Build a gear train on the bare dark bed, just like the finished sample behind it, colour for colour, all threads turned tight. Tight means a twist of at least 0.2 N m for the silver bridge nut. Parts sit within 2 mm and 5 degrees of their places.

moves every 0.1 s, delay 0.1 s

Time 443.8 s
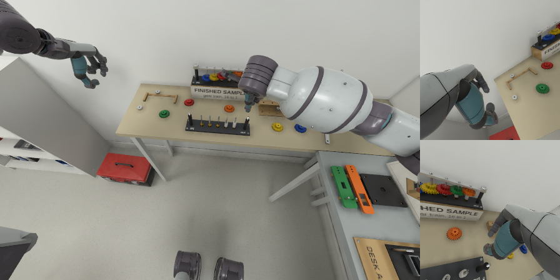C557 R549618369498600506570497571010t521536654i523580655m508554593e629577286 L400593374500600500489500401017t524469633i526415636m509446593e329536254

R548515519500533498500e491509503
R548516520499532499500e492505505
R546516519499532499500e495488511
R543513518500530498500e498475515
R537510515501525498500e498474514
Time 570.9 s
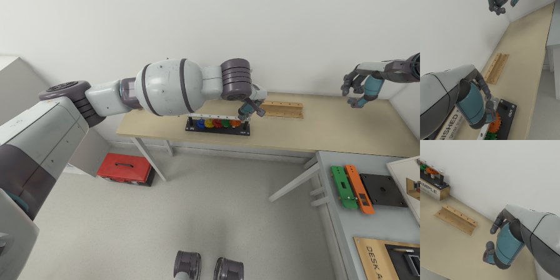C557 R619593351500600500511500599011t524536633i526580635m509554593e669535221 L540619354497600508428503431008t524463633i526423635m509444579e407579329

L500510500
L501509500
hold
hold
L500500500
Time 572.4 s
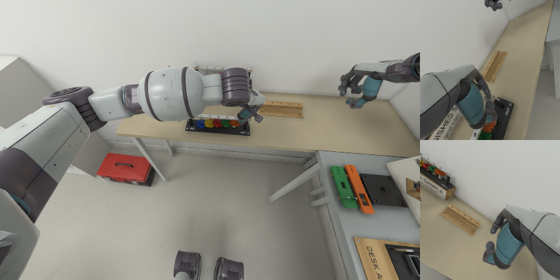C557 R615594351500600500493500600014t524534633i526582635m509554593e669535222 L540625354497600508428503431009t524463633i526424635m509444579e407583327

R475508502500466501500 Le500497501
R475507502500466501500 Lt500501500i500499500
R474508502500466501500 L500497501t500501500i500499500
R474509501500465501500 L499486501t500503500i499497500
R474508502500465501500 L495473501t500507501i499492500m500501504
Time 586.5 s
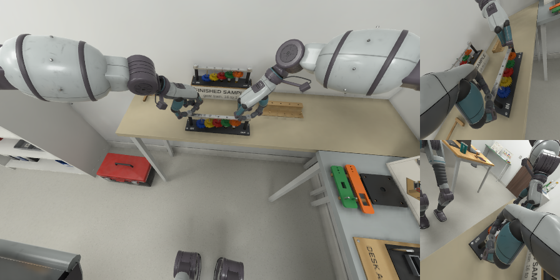C557 R539622355501600500401501485007t526538632i526577635m508554580e639537287 L479624361501600501412502452007t525461633i526423635m509444578e357533305

R501499503500527501500m500502498 L500500501500526500500
R501499503501527501500e511482486 L500500501500527500500e508498509
R501499503501528501500 L499500501499528500500
R501499503501528500500 L500500501499528501500
R502499503500528500500e500470496 L500500501499528500500
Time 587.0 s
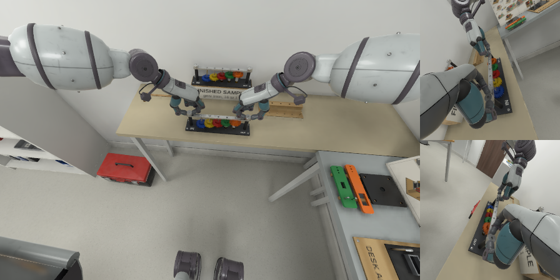C557 R539623355501600500406501533009t526538632i526576635m508556578e644527281 L480624361501600501400501498007t525461633i526423636m509444578e361534310

R502499502500526501500 L500500501499526500500
R501499502500524501500e501482496 L500500501499524501500t501489495i503515493
R501499501500523501500 L500500500500524501500e515505514
R502499501500523500500 L500500501500524501500
R502500501500525500500 L500500501499525501500
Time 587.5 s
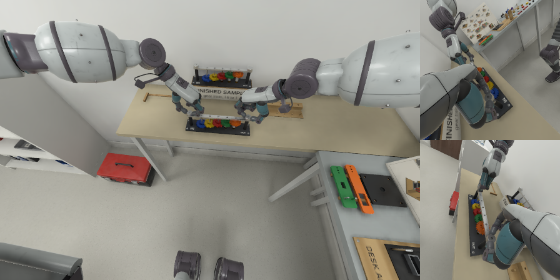C557 R539622355500600499425501567009t525537633i526576635m508556578e644520279 L480624361502600501407502537007t525461633i527423636m509444578e368538316

R501500500500528500500 L500500500499528501500e523503518
R502500500501531500500 L500500500500531501500
R502500500501533499500 L500500500500534502500
R502500500500539499500e493519511 L500500499500539502500e534500523
R502500500500544500500 L500500499500545502500
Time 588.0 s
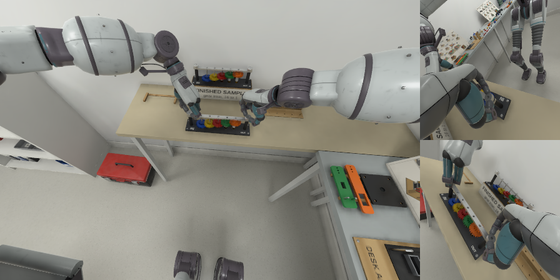C557 R540623355500600499478501598009t525537633i526576635m508556578e645531280 L481624361502600500446501584007t524461633i527423636m509444578e382540326

R501500499500549499500e476514529 L500500499501550502500e542495524
R501500499500553499500e467511537 L499500498501553502500
R501500499500555499500t499513495 L499499498501555502500e541491520
R500500499500555498500 L499499498501555502500
R500500499499542498500e466515529 L499499499501541502500e524491510
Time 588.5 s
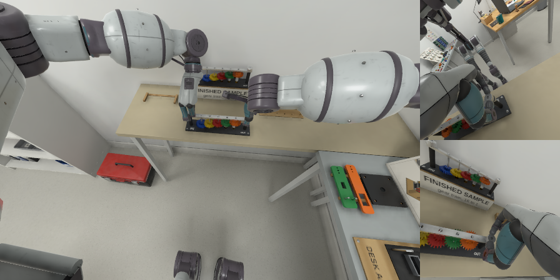C557 R540622354498600500566501575009t524537633i526575635m508556578e629539297 L481624359501600500536500593008t524462633i527423636m509444578e401538335

R500500499499521498500 L500499500501520502500
L500499500501505501500
hold
Rt501512495 Li502514493
R501500500500499500500t500506498i501494497 Lt501494498i501507497
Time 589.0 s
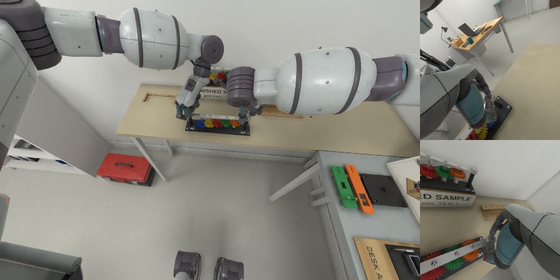C557 R540622354500600500579500562009t524537633i526576636m508556578e624541301 L481624359500600500553500585008t524462633i527423636m509444578e404536337

R501500500500498500500t500499500i500500501 L500499501500498500500t500501500i501500500
R501500500500496500500i500501500 L500499501500496500500i500499500
R501501500499495500500 L500500501500494500500
R501501500499482501500t500499499i500501499 L501500501501482499500t501501500i500499500
R501501501499462501500i500502499e529486476 L501500501501463499500i500499500e479506491
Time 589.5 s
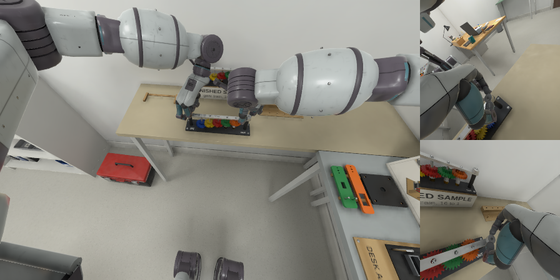C557 R541622354500600500571500570012t524535633i526577636m508556578e627540299 L481624360500600500542500591011t524464634i526421636m509444578e403537336

R501501501500448501500t499495500i499506500m500500502e539482464 L501500501500448499500t501505500i500495499m500500502e468506486
R501500501500443501500i499506500m500499507 L501500501499443499500t500503500i499495499m500501507
R501500500500444502500t499496500e538486459 L500500502499445498500e458505478
R500501500500447502500t501500500m500500507 L499500502500448498500i500499500m500500507
R499499500500452503500t501503500m500500507e521482474 L499499502500452498500t500499500i500501500m500500507e458500474
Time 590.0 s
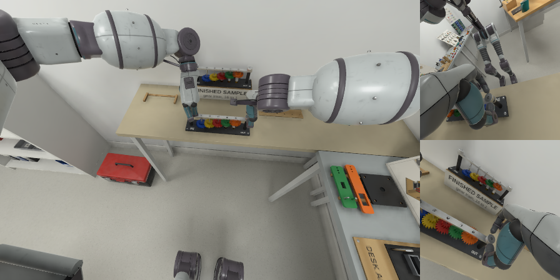C557 R540623355502600499486501599019t524529633i526583635m508555585e643531282 L481624361498600501453499588016t524467634i526416635m509445586e384539327

R499499500500459503500m500500506 L499499501500459498500m499500507
R499498501500465503500m500499505 L500499501500465498500e470497479
R500500501500468502500 L500500500500468498500
R499499502500471502500t500501500e490466507 L500500500500472498500m500500501
R499498501500476502500m500500501 L499499500500476498500
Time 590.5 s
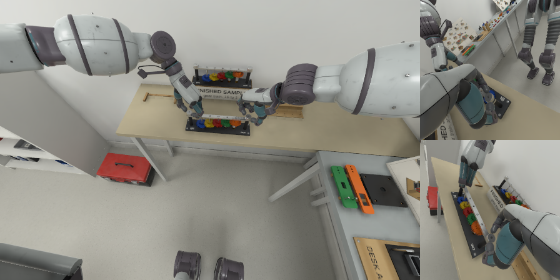C557 R540623355501600499431501572016t524533633i525583635m508554592e644520279 L480624361498600500410499545015t524467634i526417635m508445592e370538318

R499497502500479501500e493487506 L499499500501478498500
R500501501500479501500e502512501 L499500499501478498500e484493486
R500500502500479501500 L501500499500478499500
R500500501500478501500 L501499500500477499500
R499500501500476501500 L500500500500476499500
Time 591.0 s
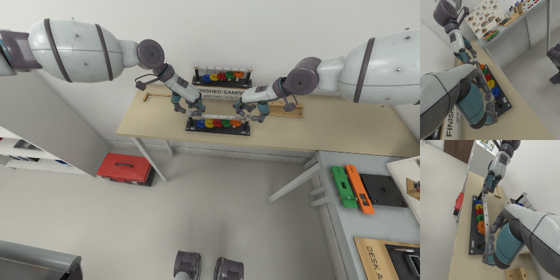C557 R540622355501600500411501545015t524533633i525583635m508554593e644523280 L480624361499600499401499511015t524466634i526417635m508446593e363534312

R499501500499474500500 L498500500501474499500e489484489
R499500500499473500500e493522510 L498500499501473499500
R499500500500472500500 L499499499501473499500e492489491
R499500501500473500500 L500499499500473499500
R499502500499474500500e485512517 L500500499500473500500
